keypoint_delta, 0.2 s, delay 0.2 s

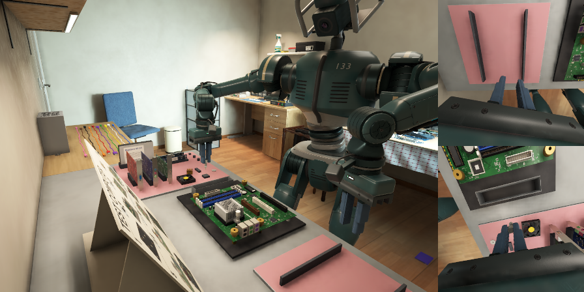R -47 336 877, 0 100 0, -85 0 -53, 11. L 279 312 452, 1 100 0, -29 0 96, 24. Base. Camera 443, 0 31 95, 100 -1 0

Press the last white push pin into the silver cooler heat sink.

R523505403491499494509499506 L500500500
